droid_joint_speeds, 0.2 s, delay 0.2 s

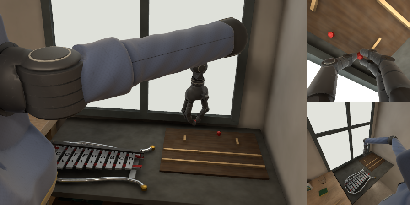R joints 95 47 -116 68 -70 11 -8, 890 -549 87, 1 0 -100, -51 86 -1, 6, tips 0 -15 176, 15 13 178, -15 14 178. Torso joints 756. Base. Camera -580 -537 827, 90 11 -41, 13 -99 2

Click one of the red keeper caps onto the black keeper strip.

[0.06, 0.00, -0.01, 0.57, 0.05, -0.14, -0.48, 1.00, 0.000, 0.000, 0.000, 0.000, 0.000, 0.000, 0.000, 0.000, 0.000, 0.011, 0.000, 0.000, 0.00]
